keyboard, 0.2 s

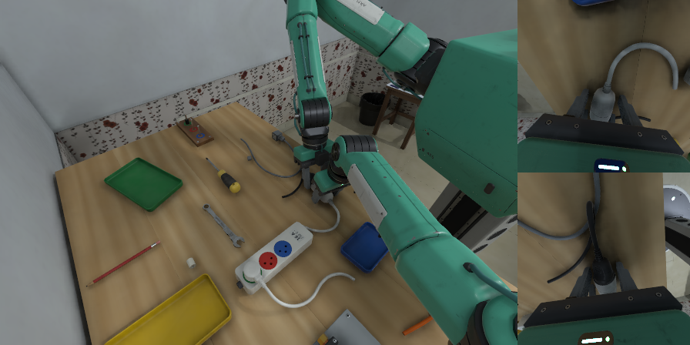R 152 532 502, 10 97 -23, 93 -1 37, 47. L 172 535 450, -9 96 25, -92 1 -38, 56. Base. Camera 554, -2 70 72, 100 3 0

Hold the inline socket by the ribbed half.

L> f1
